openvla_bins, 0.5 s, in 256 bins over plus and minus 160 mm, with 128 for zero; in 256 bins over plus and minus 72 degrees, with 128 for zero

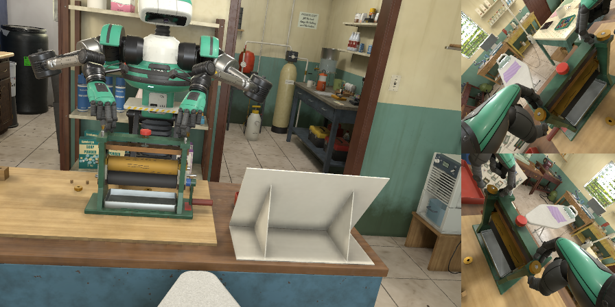R -395 -88 1247, -13 94 30, 59 32 -74, 37, tips 16 21 124, 23 74 125, 6 72 125, -10 40 62, -21 40 56. L -148 -69 1285, -11 94 31, 20 -29 94, 37, tips 15 -21 124, 24 -72 125, 7 -73 125, -10 -40 62, -21 -39 56. Base. Camera 630, 12 -94 -31

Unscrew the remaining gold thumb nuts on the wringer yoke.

128 127 128 116 214 155 58 127 134 128 128 123 128 129 122 128 128 128 129 128 127 130 128 128 128 116 214 156 54 129 120 128 128 134 128 128 134 128 128 128 131 128 127 131 128 128 128
